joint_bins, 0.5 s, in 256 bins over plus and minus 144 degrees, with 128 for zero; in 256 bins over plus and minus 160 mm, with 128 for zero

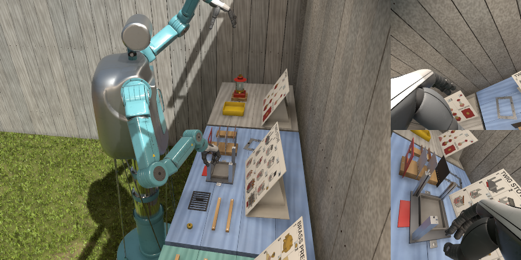R joints 5 40 -40 127 15 -66 28, 335 -149 144, 0 0 -100, 90 44 0, 16, tips 16 33 123, 23 64 124, 6 65 124. L joints 117 32 -56 80 74 -115 42, 471 216 709, 0 0 -100, -100 0 0, 96, tips 15 12 123, 21 -106 124, 4 -106 125. Torso joints 479. Base. Camera 107 -1424 1073, 11 86 -50, 99 -14 -3

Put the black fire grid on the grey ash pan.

128 143 124 125 146 147 110 59 127 127 129 128 129 128 128 128 128 128 128 128 128 128 128 128 255 128 128 128 128 128 128 128 128 128 128 128 128 128
